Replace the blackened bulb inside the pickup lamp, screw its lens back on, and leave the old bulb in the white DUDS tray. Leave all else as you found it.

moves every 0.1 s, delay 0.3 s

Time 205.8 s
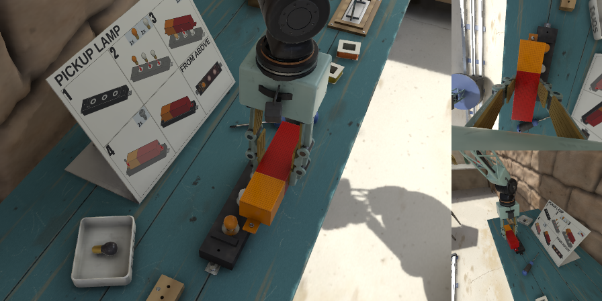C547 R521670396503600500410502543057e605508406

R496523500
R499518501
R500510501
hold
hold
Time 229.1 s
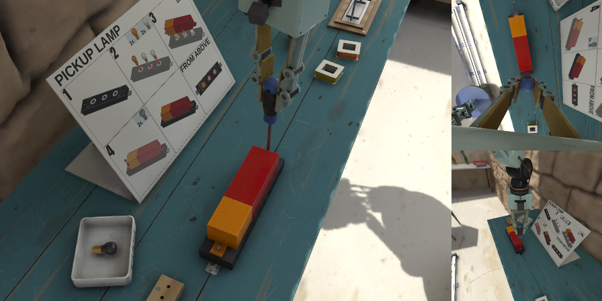C547 R524646420500600500423500563032e617489422

R500500500500460500500
R501500500500463500500
R501503500
R500506500500501500500
R499505500500521500500
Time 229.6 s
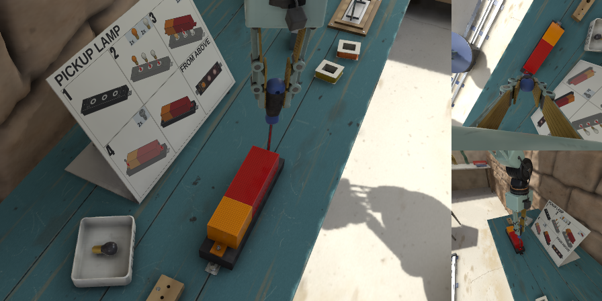C547 R524646420500600500400500492032e617489422

R499502500500534500500
R500502500500540501500
R500502500500541501500
R500502500500542500500
R499502500500541500500
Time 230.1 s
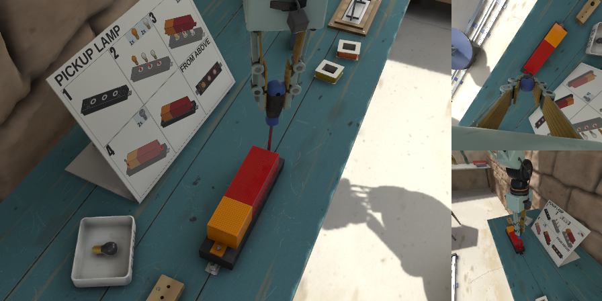C547 R524647420501600500400501502032e616489422

R500502500500541500500
R500502500500541500500
R499502500500541500500
R500502500500540500500
R500502500500541500500
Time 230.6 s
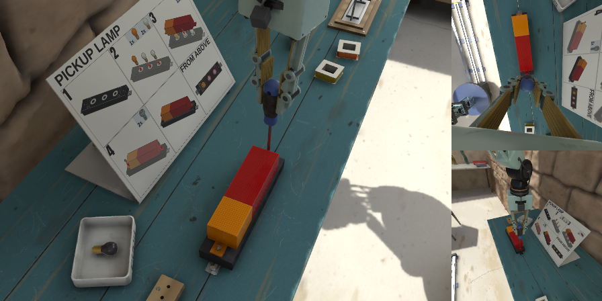C547 R524647420500600500429500571032e616489422

R500502501500542500500
R500502501500542499500
R501502500500542500500
R500502500500542500500
R500502500500541499500
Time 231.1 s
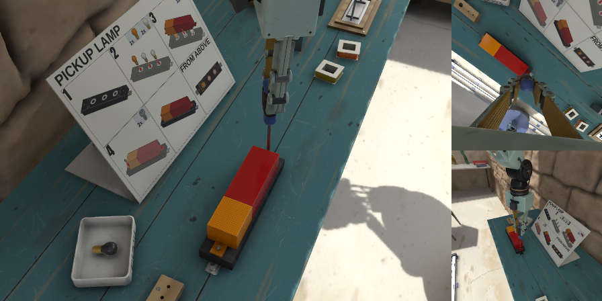C547 R524647420500600500506500600032e616489422

R500502500500541499500
R501502500500541500500
R501502500500540500500
R500502501499540499500
R500502500499540499500
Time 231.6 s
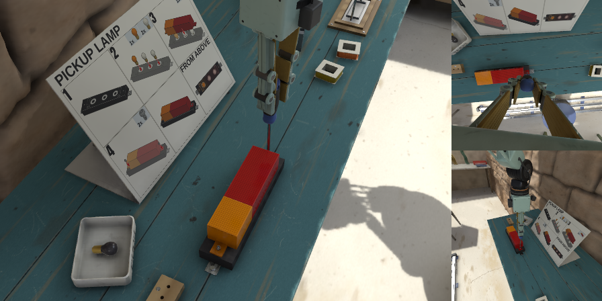C547 R524647420500600500569500573032e616489422

R500502500500540500500
R501502499500541500500
R500502500499541500500
R500502500499542500500
R500502500499541500500
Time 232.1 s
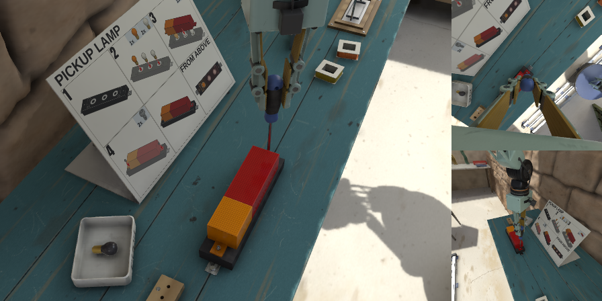C547 R524647421500600500600500506032e616489422

R500502500499541500500
R500502500499541500500
R500502500499541500500
R500502499500541500500
R500502499500535501500
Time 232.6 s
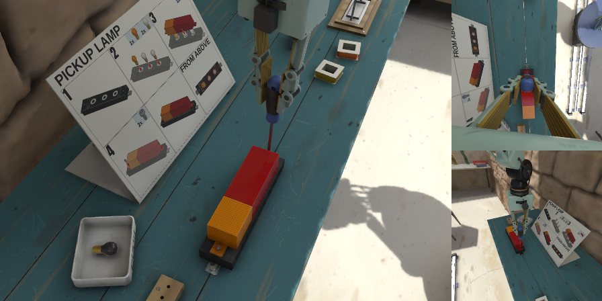C547 R524647421500600500576500435032e616489422

R500502500499519500500
R500502500499506501500
hold
hold
R500499500
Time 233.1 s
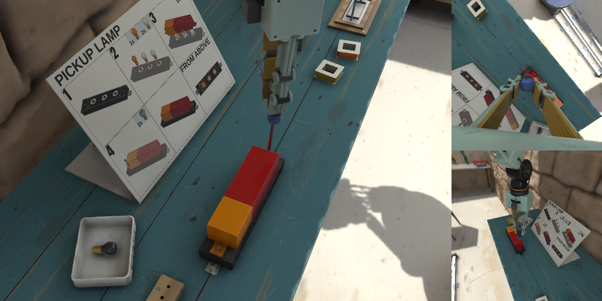C547 R524647421500600501524500403032e616489422

R500497501499497500500
R500496501499483500500
R499497500500468500500
R500499500500460500500
R500500500500459500500
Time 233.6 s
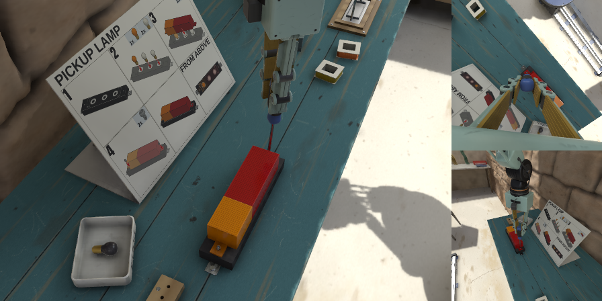C547 R524647421500600500524500403032e617489422

R500500500500460500500
R499500500500460500500
R499499500500460500500
R500500500500460500500
R500500499500459500500
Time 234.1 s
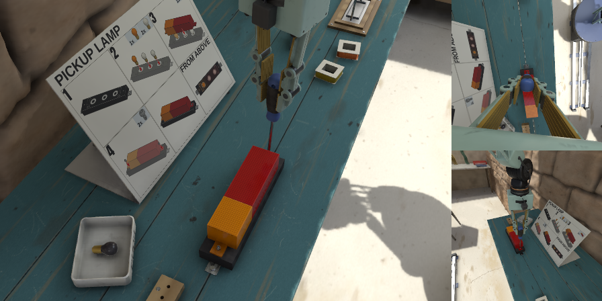C547 R524646421500600500581500441032e617489422

R500500499500459500500
R500499500500459500500
R500500500500460500500
R500500500500460500500
R500500499500460500500
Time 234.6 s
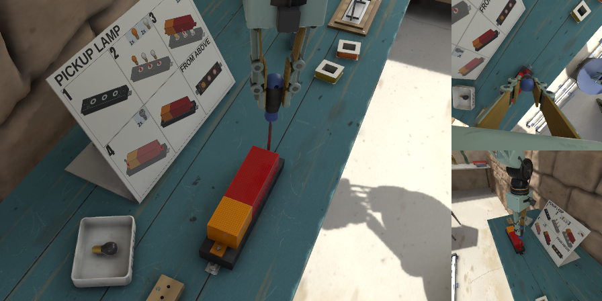C547 R524646421500600500599500514032e617489422

R500499500500460500500
R500499500500459500500
R500500500500459500500
R500500499500459500500
R500500499500460500500
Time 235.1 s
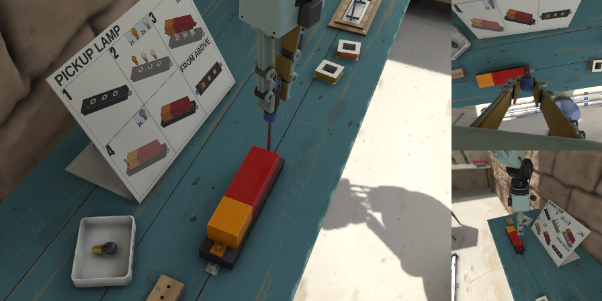C547 R524646420500600500562500578032e616489422

R500500500500460500500
R501500500500460500500
R501499500500460501500
R500499500500459501500
R500499500500459500500
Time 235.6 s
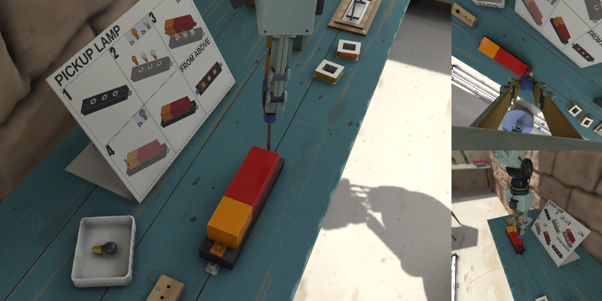C547 R524646420500600500490500600032e616489422

R500500500500460500500
R501500500500460500500
R501500500500460500500
R500500500500459500500
R500500500500459500500
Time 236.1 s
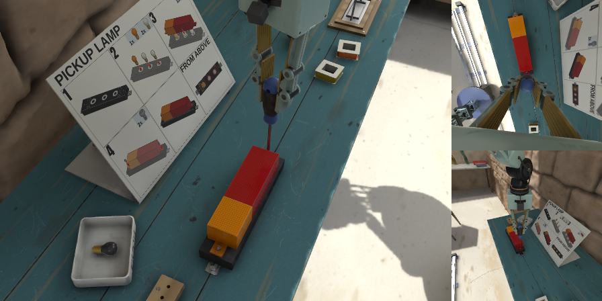C547 R524646420500600500424500565032e617489422

R500499501500460500500
R500500501500461500500
R500502500500476500500
R500506500500497501500
R500506500500518501500
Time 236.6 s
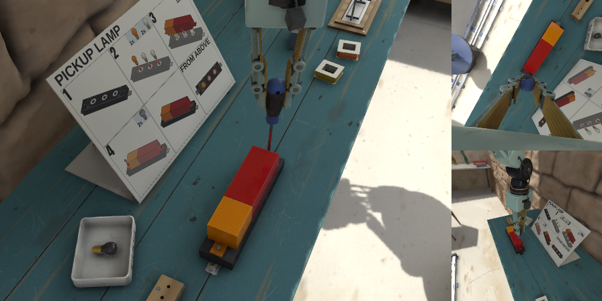C547 R524646420500600500400500494032e617489422

R500503500500532500500
R500502500500539500500
R500502500500540500500
R500502500500541500500
R500502500500541500500
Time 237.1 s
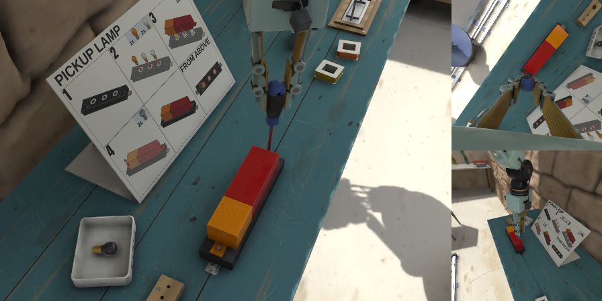C547 R524647420500600500400500498032e616489422

R500502500500541500500
R500502500500541500500
R499502500500541499500
R499502500500541499500
R500502500500540500500
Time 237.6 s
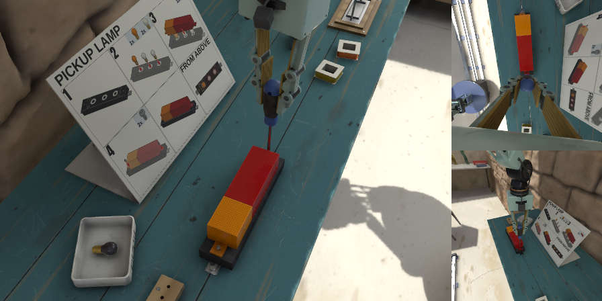C547 R524647420500600500426500567032e616489422

R501502500500540500500
R500502500500541500500
R500502500500541500500
R500502500500541500500
R500502500500541500500
